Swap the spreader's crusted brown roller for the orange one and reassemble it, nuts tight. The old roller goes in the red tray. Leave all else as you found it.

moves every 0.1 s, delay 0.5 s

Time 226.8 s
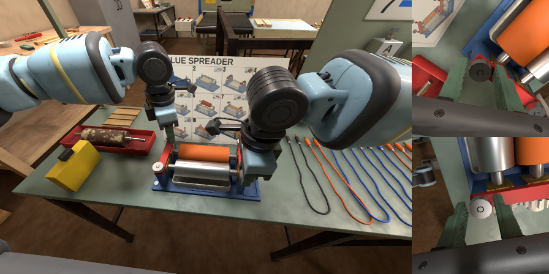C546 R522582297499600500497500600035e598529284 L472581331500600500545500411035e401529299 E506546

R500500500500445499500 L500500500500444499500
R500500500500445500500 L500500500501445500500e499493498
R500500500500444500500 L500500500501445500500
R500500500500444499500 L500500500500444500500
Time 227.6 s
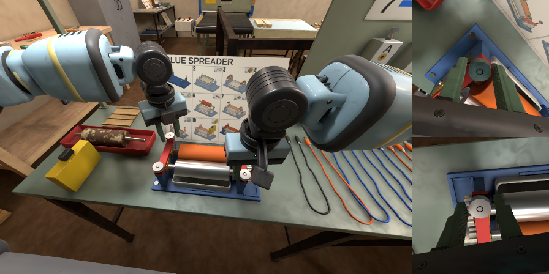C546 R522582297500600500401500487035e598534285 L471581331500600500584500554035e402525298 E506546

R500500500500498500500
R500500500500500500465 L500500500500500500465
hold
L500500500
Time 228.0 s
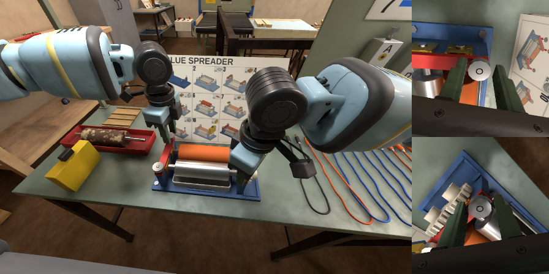C546 R522582297500600500442500419035e598536285 L472581331500600500518500598035e402522298 E506546

hold
R500500500500504500500 L500500501500504500500
R500500500500523500500 L500500501500524500500
R500500500500544501500e501495499 L500500501500545500500e498503500
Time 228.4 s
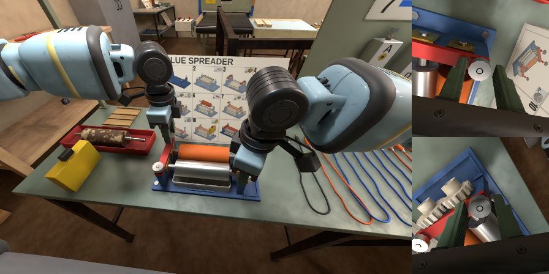C546 R522582297500600500451500413032e598536285 L471581331500600500507500600032e402522298 E506546

R500500500500554501500 L500500501500554500500
R500500499500556501500 L500500501499556500500
R500500499500555501500e501494499 L500500501499556500500e500504501
R500500499500556501500 L500500501499557500500
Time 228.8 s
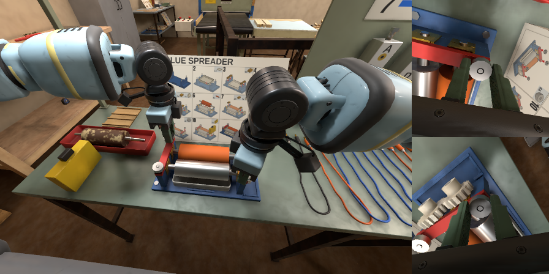C546 R522582298500600500449500414027e597536285 L471581331500600500509500600026e402522298 E506546

R499500499500556501500 L500500501500557500500
R499500499500556501500e501494499 L500500501500557500500e500504501
R499500499500556502500 L501500501500557500500
R499500499500556502500e501492498 L501500501500557500500
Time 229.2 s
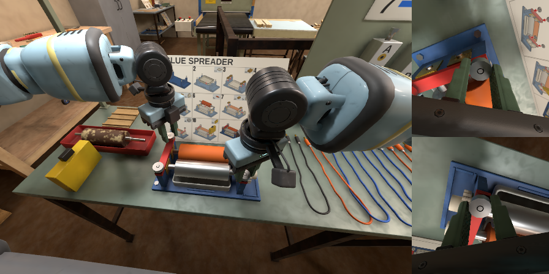C546 R522582298500600500404500471027e598535285 L471581331500600500573500568026e401525299 E506546

R499500500501555502500 L501500501500556500500
R499500500501556501500 L501500501500557500500
R499500500501556501500e501494499 L502500501500557500500e502504502
R499500500501556501500 L502500501500557500500
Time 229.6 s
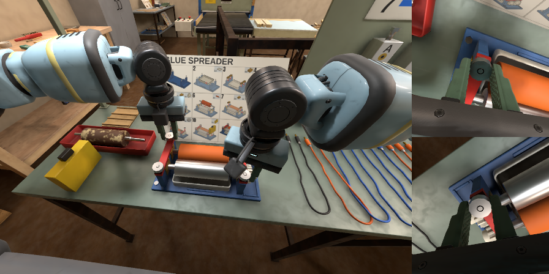C546 R522582298501600500414501551027e597532285 L471581331500600500600500491026e401527299 E506546

R499500500501556501500 L502500501500557500500e501503501
R499500500501556501500e501492498 L502500500500557500500
R499500500501556501500 L502500500500557500500
R499500500501556501500 L500500500499557500500
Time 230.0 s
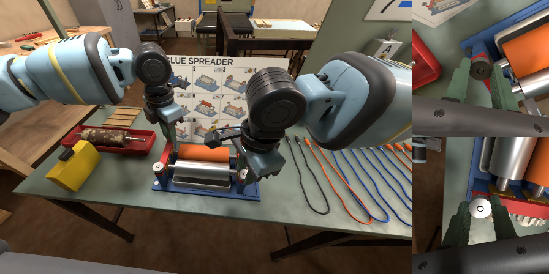C546 R522582298501600500481501598027e598530284 L471581331500600500560500420026e401529299 E506546

R499500501501556501500e500491498 L500500501499556500500e501502501
R500500501501556501500 L500500501499557500500
R500500501501556501500 L501500501499557500500
R500500501500556501500e499490498 L501500501499556500500e499502501
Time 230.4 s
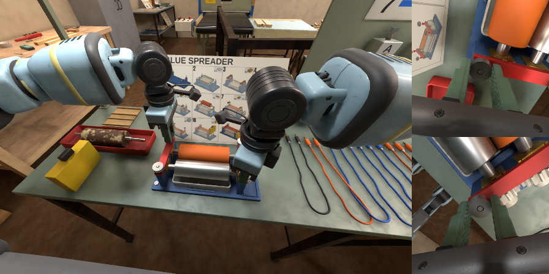C546 R522582297500600499560501580027e598526283 L471581331500600500481500402026e401530299 E506546

R500500501500552501500 L501501501500552500500
R500500501501548501500 L501501501500548500500
R500500501501540501500 L501500501500539500500
R500500501501530501500 L501500501500530500500
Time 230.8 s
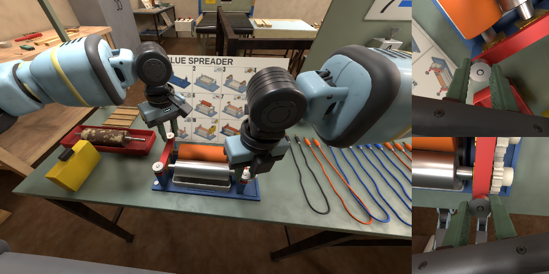C546 R522582297500600500600500510027e598523283 L471581331500600500414500449025e401532300 E506546

R500500501500517501500 L501500501500517500500
hold
L501500501500502500500
hold
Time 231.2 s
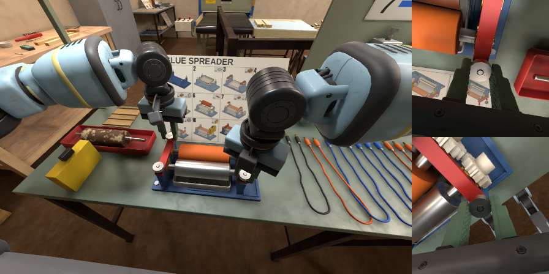C546 R522582297500600500578500438027e597520282 L471581331500600500403500523025e401534300 E506546

hold
R500500500501515500500e500493498
R500500501501527500500
R500500500500528500500
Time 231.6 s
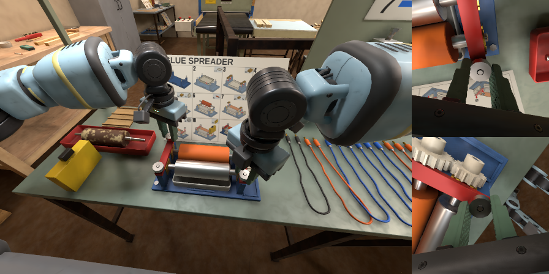C546 R522582297500600499558500419027e597519282 L471581331500600500413500549025e401535300 E506546

R501500500500522501500
R501500500500513500500
R501500500500505500500
hold
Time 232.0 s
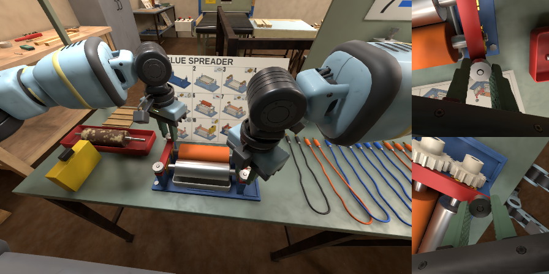C546 R522582297500600500551500414027e597518282 L471581331500600500413500549025e401535300 E506546

R500500500500501500500
hold
L500500500
hold
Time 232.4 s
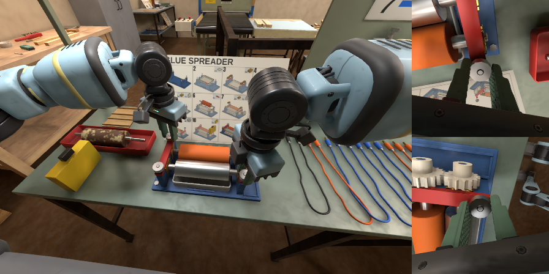C546 R522582297500600500522500403027e597517281 L471581331500600500413500550025e401535300 E506546

hold
hold
R500500500500500500510 L500500500500500500512
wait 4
R500494500500498500500 L501495500500498500500
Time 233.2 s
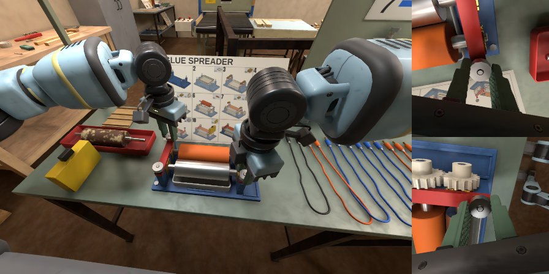C546 R522582297500600500521500402026e597517281 L471581331500600500413500550025e401535300 E506546

R501487501500494500500 L501488501500494500495
R501484505500485500500 L498480500500480500500
R501485510500475500500 L493476498500465500500
R501490516500470500500 L482481496501455500500e485488492
R503496522500469499500 L470491493500451500500e475491485
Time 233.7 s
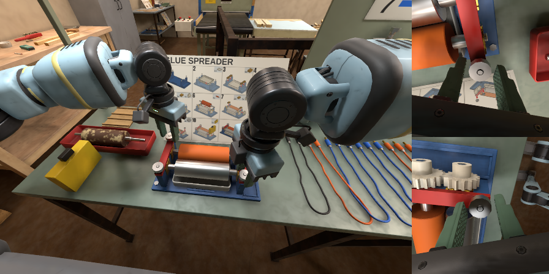C546 R522582297500600500521500402036e597517281 L471581331500600500413500550037e401535300 E506546

R503499525500469499500 L462498491500449500500e469495482
R503500526500469499500 L460500491500449500500
R503500527500468500500 L461500491500450500500
R503501527500468500500 L461500490500450500500
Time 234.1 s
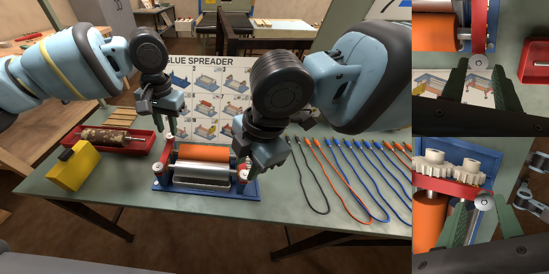C546 R522576300499600500542500409036e597516281 L470573331500600500403500523032e400531299 E506546

R503501526500469500500e493505505 L461499490500449501500e472498475
R503501525500469499500 L461499491500449501500
R502505520501469499500 L461500491500450500500
R501512514501471500500 L461500490500450500500
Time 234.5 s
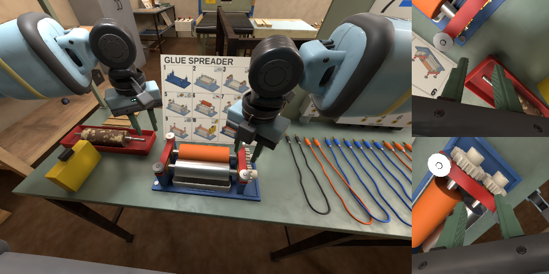C546 R524575310500600500579500438036e596519283 L455571327500600501413500450032e388529292 E506546

R501516508500480500500 L461500490500450500500
R501515503500491500500 L461500490500450500500e480503472
R500510500 L461500490500449500500e481501470
L461500491500450500500
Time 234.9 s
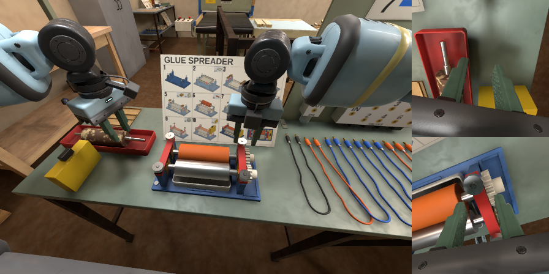C546 R525575321500600499598500481036e593522285 L438571323500600501472500404032e375529281 E506546

R500501499 L462501491499451501500
L465501491500453501500
L475504494500463501500
L487506497500475500500
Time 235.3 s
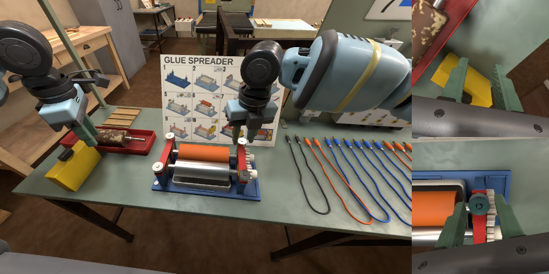C546 R525581325500600500599501511036e592527286 L421571319500600500546500411032e364532269 E506546

L495505499500487500500
hold
hold
R500501501
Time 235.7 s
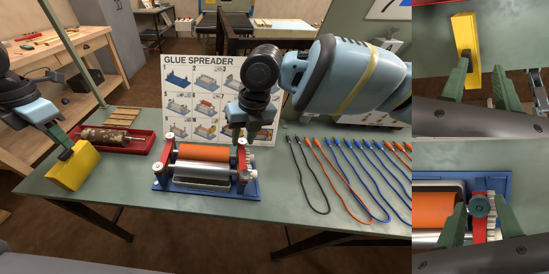C546 R525582325500600500599500511036e592527286 L407571316500600500590500457032e358534257 E506546

R499501501500500500463
hold
hold
hold
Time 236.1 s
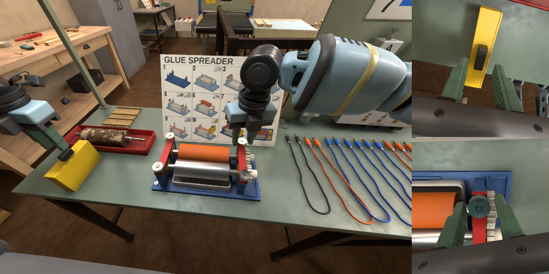C546 R525582325500600500599500511036e592527286 L401573314500600500599500488032e357536254 E506546

R500500500500504500500
R500500500500523500500e499494499
R500500500500544500500
R500500500501551500500
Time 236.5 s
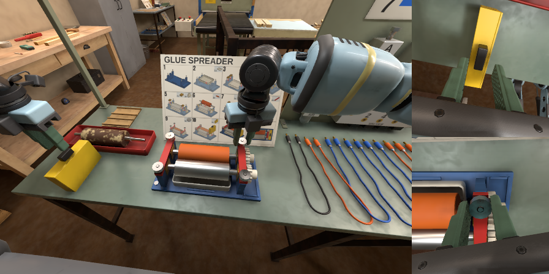C546 R525582325499600500599501511027e592528287 L401573314500600500599500488032e357536254 E506546

R500500500501548500500e499494499
R500500500501540500500
R500500500500531501500
R500500501500518501500
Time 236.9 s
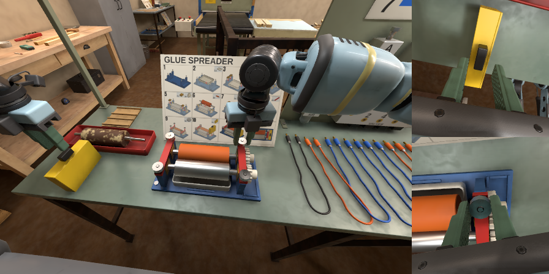C546 R525582325500600500600500498026e591527286 L401573314500600500599500488032e357536254 E506546

hold
hold
L500505500
L500510500500499500500
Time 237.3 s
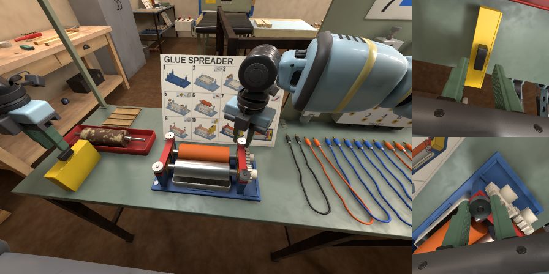C546 R525582325500600500576500436027e591524286 L401573314500600500599500488032e357536254 E506546

L500514500
L500516500
L500514500
L499511500
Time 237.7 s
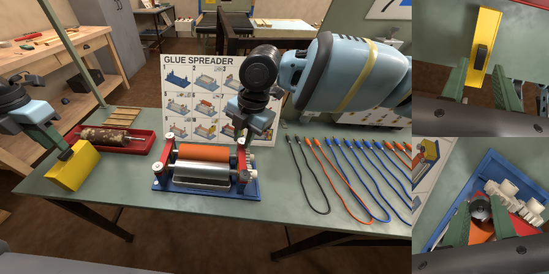C546 R525582325500600500566500425027e591524286 L401573314500600500599500487032e357536254 E506546

L500506500
hold
hold
L500500500500500500468
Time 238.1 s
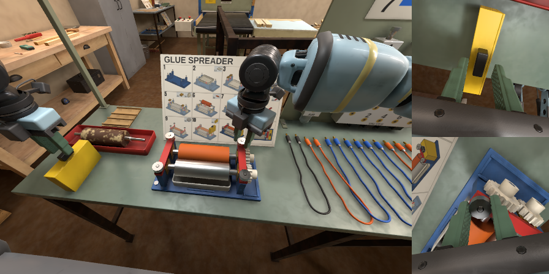C546 R525582325500600500566500425027e591524286 L401578314500600500599500488032e356537253 E506546

hold
hold
hold
hold
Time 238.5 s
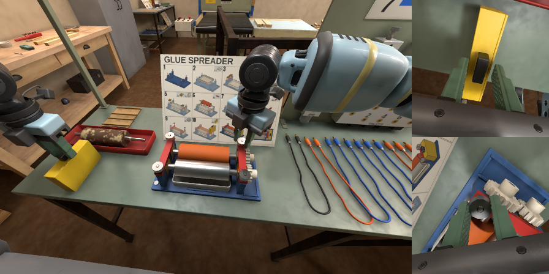C546 R525582325500600500566500425027e591524286 L401581314500600500599500488032e356538253 E506546

hold
R500500500501500500510 L500492500
R500499500 L500482501
R500493500500500500500 L500466501e503489504
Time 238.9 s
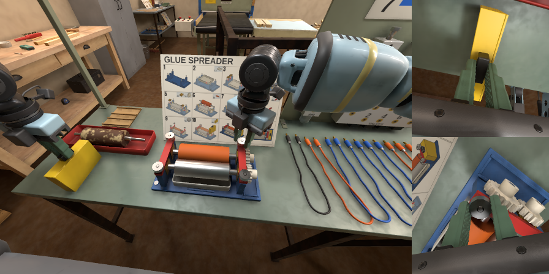C546 R525582325500600500566500424027e591524286 L401581314500600500599500488013e356538253 E506546

R501484499500499500540 L501453501e504485507
R505473497500493500540 L508447500e507484513
R513467492500488500540 L516450500e511482519
R527473484500485500540 L529458500e514479522
R539486477499484500530 L542468499
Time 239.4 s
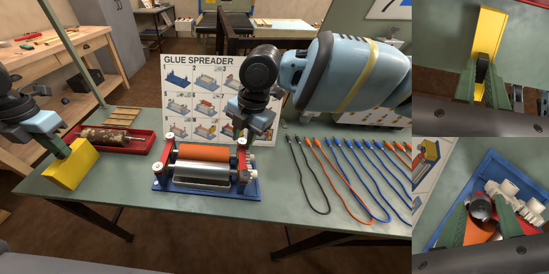C546 R525582325500600500565500424037e591524286 L401578314500600500599500488013e356537253 E506546

R546494473499484500500 L551482499
R546496473500484500500e542502470 L555492499
R545497473500485499500 L555498499500500499500
R545496472499485499500 L555499498
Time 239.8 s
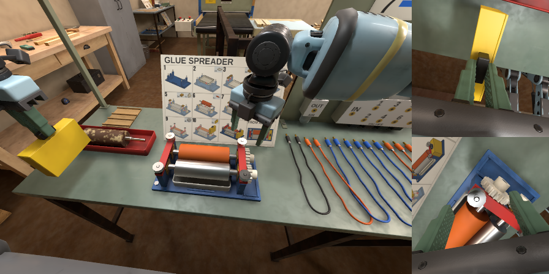C546 R528572324500600500572500431080e594520284 L405557314500600500599500488013e359530259 E506546

R546496472499485500500 L555500498e530485527
R546497473499485500500 L556500499e533484526
R545497473499485500500 L556499499e538484526
R541497475499486499500 L556499499
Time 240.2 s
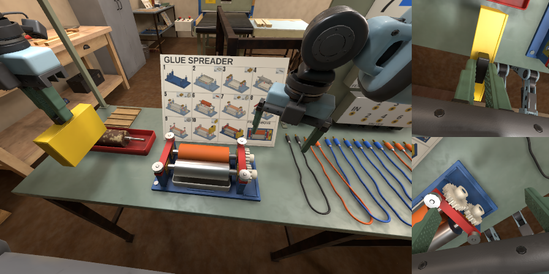C546 R543567314499600500585501448110e611520273 L422548314499600500599501488013e368522271 E506546

R532497481500490499500 L555500498
R521498488500493499500 L555500498
R510499494 L555500499e546489517
L555500499e548489514
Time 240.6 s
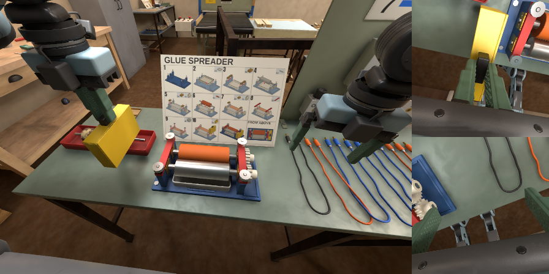C546 R566566301499600501596501471110e627524256 L449548313500600500599500488013e381516283 E506546

L555499499e549491511
L555500498e551495509
L555500498e551496505
L555500499e553496502
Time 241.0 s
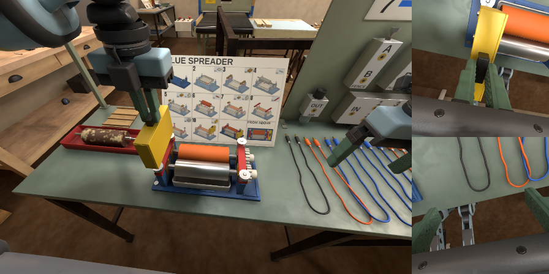C546 R579565293500600501599500486110e635528243 L470548312499600500599501488013e400511293 E506546

L555499499e553497498
L554500498
L549502499501500500500
L541506499
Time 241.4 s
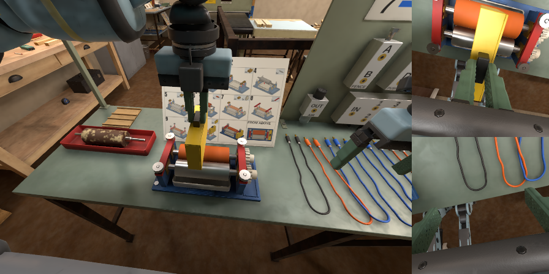C546 R580565292500600500599500488110e636528242 L497548311500600499599500488013e422507298 E506546

L526519500
L512532500e507513503
L503539501e500516507
L500540501e496518508
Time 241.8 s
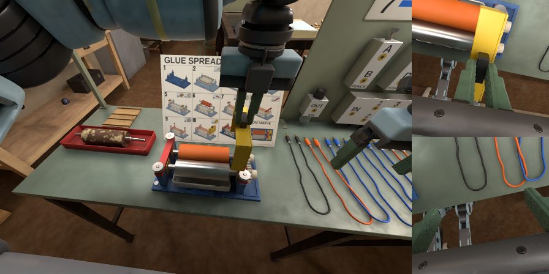C546 R580565292500600500599500488110e636528242 L521548310499600499599500488013e446506298 E506546

L498535500e496515507
L497527500
L496520500
L496516500
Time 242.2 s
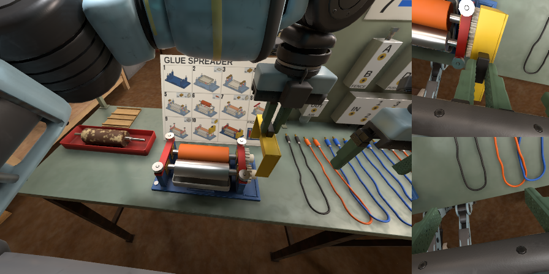C546 R580565292500600500599500488110e635528242 L534556310499600500599501488013e458510297 E506546

L497509500
hold
hold
hold
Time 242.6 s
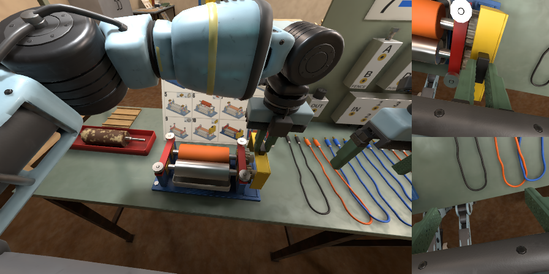C546 R580565292500600500599500488110e636528242 L533572310500600500599500489013e457517300 E506546

L500501499
L500502499
L500504499
L500504500
L500505500
L500504500
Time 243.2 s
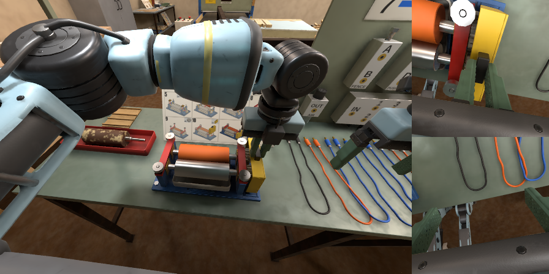C546 R580565292500600500599500488110e636528242 L532576310500600500599500489013e456520301 E506546

hold
hold
hold
hold
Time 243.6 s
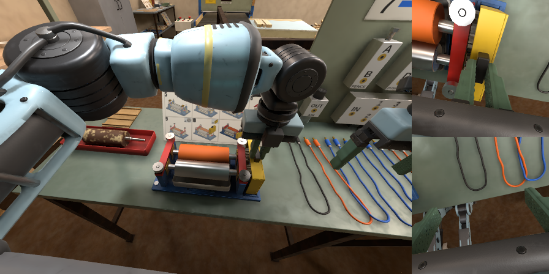C546 R580565292500600500599500488110e636528242 L532578310500600500599500489013e456520301 E506546

L500501500501500499519
hold
hold
hold
L500496500
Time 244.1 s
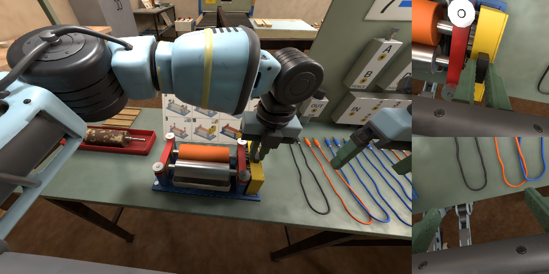C546 R580565292500600500599500488110e636528242 L532579310500600499599500489013e456521301 E506546

L500489500
L500478500500500500540
L500467500500500500540
L491462498500500500540e493479495
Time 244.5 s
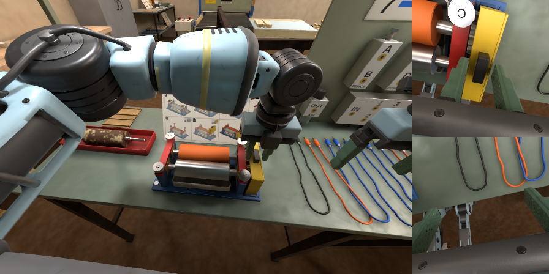C546 R580565292500600500599500488110e636528242 L532579310501600500599500489032e455521302 E506546

L476466494499500501540e478478497
L463476491499500500540
L455488489500500500528
L450495487
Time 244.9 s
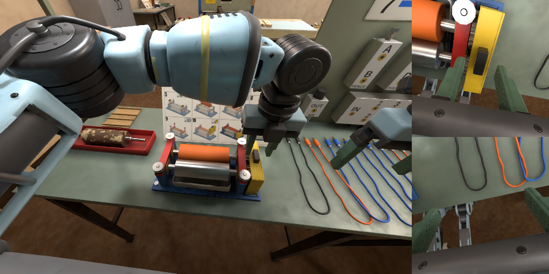C546 R580565292500600500599500488110e636528242 L532572310501600500599499489046e455519301 E506546

L450496487e449495498
L450496487e450496495
L449496487e449500493
L450497487e451501490
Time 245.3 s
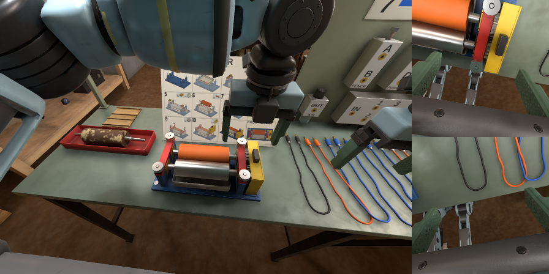C546 R580564292500600500599500488110e636528242 L521559307501600500599499489104e446511300 E506546

L452497488e453501487
L460497490
L471498492
L483499496
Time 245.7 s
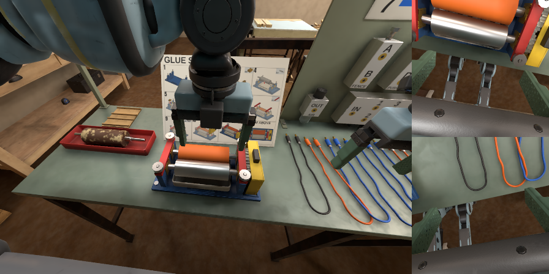C546 R580565292500600501599500488110e636528242 L499557301500600501599500489110e424509300 E506546

L494500499499500500500
L499500500
hold
hold
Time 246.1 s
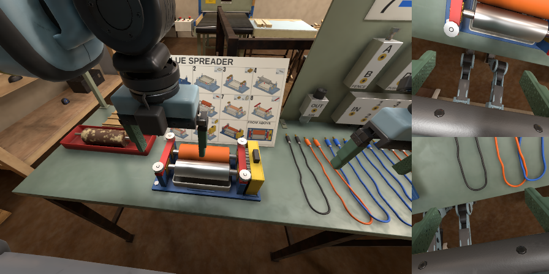C546 R580565292500600501599500488110e636528242 L480556297500600501599500489110e405509295 E506546

hold
hold
hold
hold
